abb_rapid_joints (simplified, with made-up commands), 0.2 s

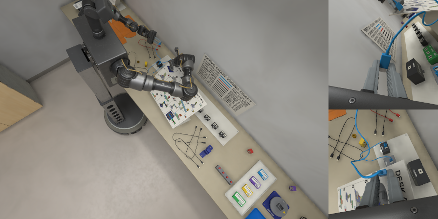R joints 72 42 -81 107 -59 3 62, 496 -129 1094, 1 59 -81, 100 -2 0, 15. L joints 38 43 -79 86 8 32 -9, 537 118 1038, 36 -93 0, -49 -19 -85, 15. Torso joints 930. Base. Camera -50 -765 2284, 22 25 -94, 85 -52 6
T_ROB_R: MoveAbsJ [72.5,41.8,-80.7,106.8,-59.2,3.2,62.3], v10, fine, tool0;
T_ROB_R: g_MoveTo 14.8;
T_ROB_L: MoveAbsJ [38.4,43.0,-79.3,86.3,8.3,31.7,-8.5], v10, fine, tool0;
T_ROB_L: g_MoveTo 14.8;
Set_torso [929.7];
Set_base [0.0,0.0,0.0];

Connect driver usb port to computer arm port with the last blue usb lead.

T_ROB_R: g_MoveTo 0.0;
T_ROB_L: g_MoveTo 0.0;
Set_base [2.0,0.0,1.1];
